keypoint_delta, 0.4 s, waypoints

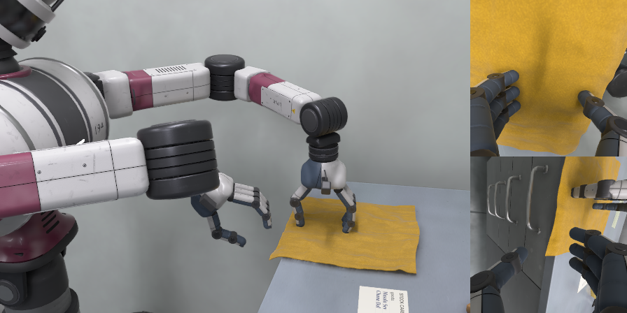R 3 498 890, 68 73 -2, 73 -68 -2, 55, tips 0 -37 145, 23 36 147, 0 36 147, -23 36 147. L 159 521 945, 0 100 -1, -98 0 18, 79, tips 0 49 145, 23 -47 147, 0 -47 146, -23 -46 147. Camera 540, -2 36 93, 100 6 0

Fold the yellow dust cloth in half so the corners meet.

R504504498497503500504497500t500500500i500500500m500500500r500500500 L480476526548506491502490499t500488500i500513500m500513500r500513500
